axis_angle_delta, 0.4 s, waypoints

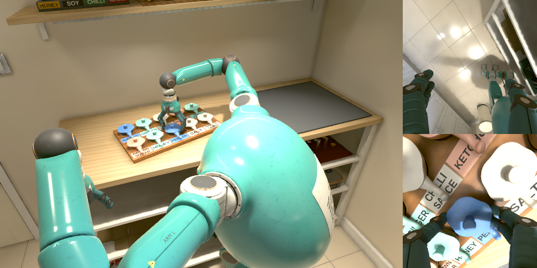R 440 -312 902, 0 1 -100, -100 -9 0, 71, tips 0 -47 146, 12 41 146, -12 40 147. L 323 359 1056, 1 0 -100, 0 -100 0, 126, tips 0 75 145, 12 -74 147, -12 -74 147. Base. Camera -83 639 1578, 31 -77 -56, -94 -35 -4

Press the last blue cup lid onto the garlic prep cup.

right position: 0.0 0.0 -0.2; rotation: 0.00 0.00 1.00 1.3; gripper: 5.6; thumb: 0.0 0.7 0.0; index: 0.0 -0.5 -0.1; middle: 0.0 -0.5 0.0
base: 0.0 0.0 0.0
